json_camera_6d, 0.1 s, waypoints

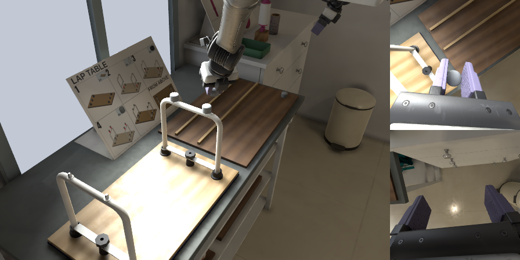R 564 -470 1546, -39 61 70, 46 -53 71, 94. L 56 -128 1009, -13 40 91, 97 -15 20, 25. Base. Camera 760, 1 -80 -60
{"right": {"position": [0.564, -0.470, 1.546], "rotation": [-0.799, -0.596, 0.077, 0.461, -0.526, 0.715], "gripper": 0.094}, "left": {"position": [0.056, -0.128, 1.009], "rotation": [-0.213, -0.904, 0.372, 0.969, -0.145, 0.202], "gripper": 0.025}, "base": [0.000, 0.000, 0.000]}

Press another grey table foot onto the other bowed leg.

{"right": {"position": [0.565, -0.469, 1.546], "rotation": [-0.800, -0.595, 0.078, 0.462, -0.527, 0.713], "gripper": 0.094}, "left": {"position": [-0.012, -0.114, 0.932], "rotation": [-0.541, -0.818, 0.197, 0.765, -0.380, 0.520], "gripper": 0.000}, "base": [0.000, 0.000, 0.000]}
